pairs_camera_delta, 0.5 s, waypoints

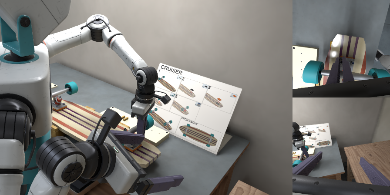R 23 139 661, 61 15 78, 60 55 -58, 128. L -23 155 1135, -10 89 45, -34 39 -85, 9. Base. Camera 748, 8 -89 -44

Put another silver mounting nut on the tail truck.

R: position x=+0 y=+0 z=+0 | L: position x=-1 y=+5 z=+3 rotation rx=-0.1 ry=+0.5 rz=+0.3 grip=-3 | base forward=+0 left=+0 turn_left=+0.0
